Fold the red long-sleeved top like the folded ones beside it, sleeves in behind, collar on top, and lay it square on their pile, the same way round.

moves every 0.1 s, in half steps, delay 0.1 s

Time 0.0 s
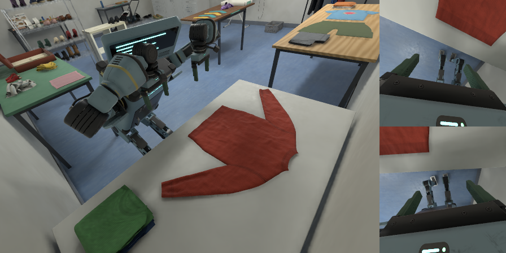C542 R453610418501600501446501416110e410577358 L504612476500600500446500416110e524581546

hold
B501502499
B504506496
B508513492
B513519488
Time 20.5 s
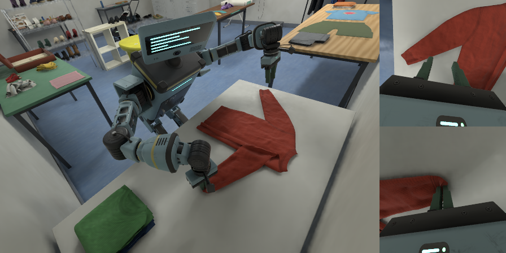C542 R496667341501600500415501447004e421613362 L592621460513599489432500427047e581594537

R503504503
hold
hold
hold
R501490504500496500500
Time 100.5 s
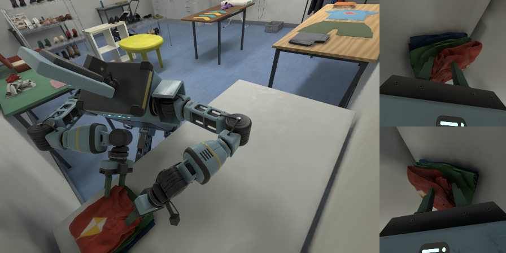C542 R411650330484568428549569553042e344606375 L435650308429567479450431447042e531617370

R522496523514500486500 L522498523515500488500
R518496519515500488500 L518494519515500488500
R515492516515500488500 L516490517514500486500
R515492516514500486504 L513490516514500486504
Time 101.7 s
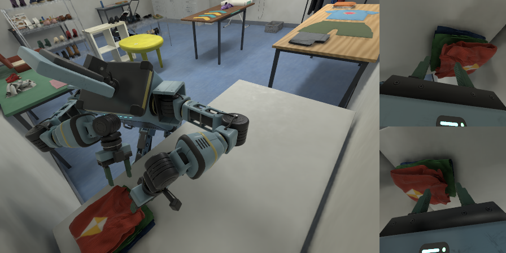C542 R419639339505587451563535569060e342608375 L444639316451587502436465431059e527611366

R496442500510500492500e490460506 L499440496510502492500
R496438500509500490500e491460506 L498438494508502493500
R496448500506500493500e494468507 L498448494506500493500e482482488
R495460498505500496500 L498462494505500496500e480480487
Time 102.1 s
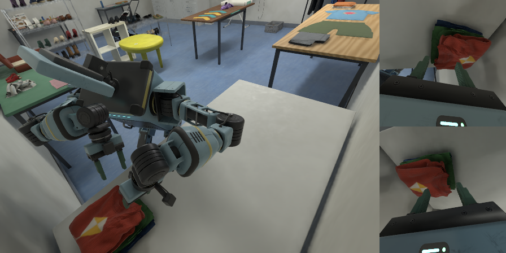C542 R418626339511589457566526571064e340600376 L443626315456589508434473430063e521605360

R497480499 L499480496503500497500e486486491
L499492498502500499503e494494496
L500500500500500500500e500500500
Le500498500
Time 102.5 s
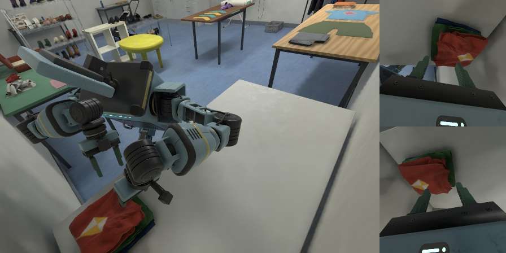C542 R418623339512590458566524571064e340597377 L443623315457590509434476429066e518602358

hold
hold
R500500500
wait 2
R498494501502500499505 L513500510498500501503
R494490502502500499513 L527502524497500503511
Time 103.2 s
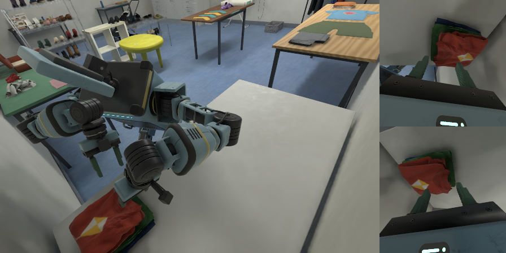C542 R418623339512590458566524571064e340597377 L443623315457590509434476429066e520603359

R491482506503502501500 L543502537496500506500
R490478508505502502507e499472507 L554504543494500507507
R488476507507500501500e493468509 L560504547492500507500
R486476508507500501507e493470509 L560502549492500507507
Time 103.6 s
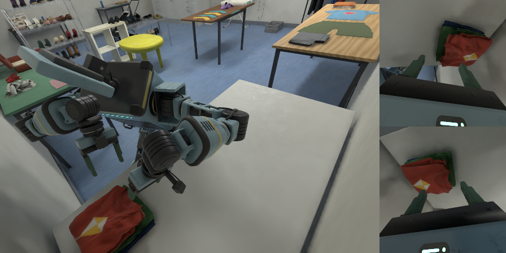C542 R416619340511591461566523571084e339594378 L452623322454589506435471430085e528605367

R488476507505502502500 L558502548492500507500
R488476507505502502508 L558502548492500507507
R488478507507500501500 L560504547494500507500
R488476507507500501507e495480509 L560504547494500507508
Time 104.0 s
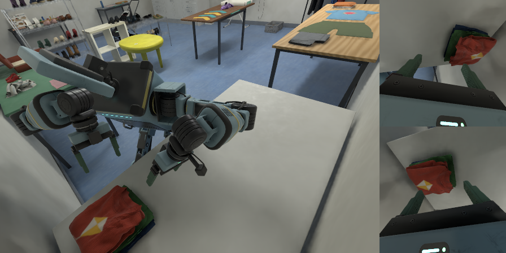C542 R413614341509593465567520572099e338589379 L465624333449586500437462432099e539610384

R488476507505502502500e497476510 L558504548492500507500
R490478506505502502504e499478509 L557502546492502507503
R491482506e499482507 L547502537495502504500
R493488503503500501500e497482508 L533502528497500503500
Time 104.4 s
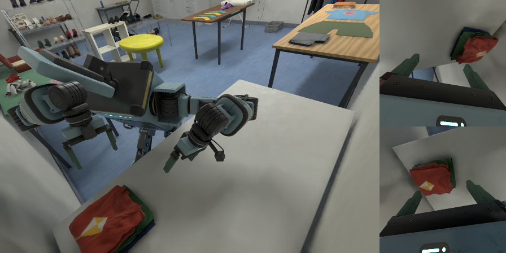C542 R411609342508595469567518572110e338585381 L477625343444583495439455435110e546616402

R496494500e500490504 L517500515
L506500504
R500500500
hold
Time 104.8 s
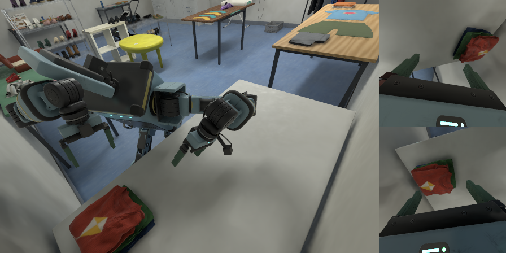C542 R410607343507595470567518572110e337583382 L482625347443582494440453435110e548618408

hold
hold
hold
hold
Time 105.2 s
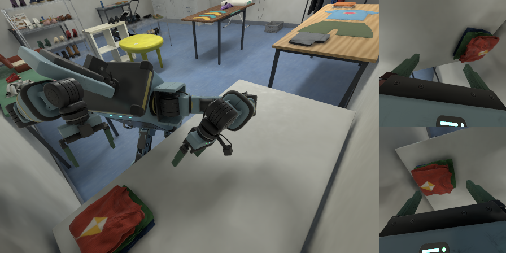C542 R409607343507595470567518572110e337583382 L482625347443582494440453435110e548618408

hold
hold
hold
hold
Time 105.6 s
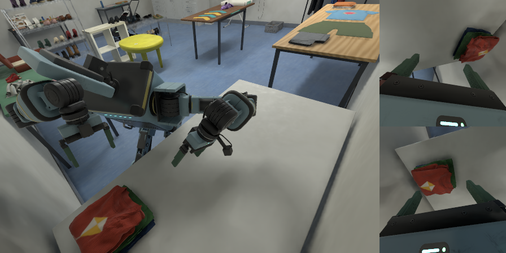C542 R409607343507595470567518572110e337583382 L482625347443582494440453435110e548618408

done
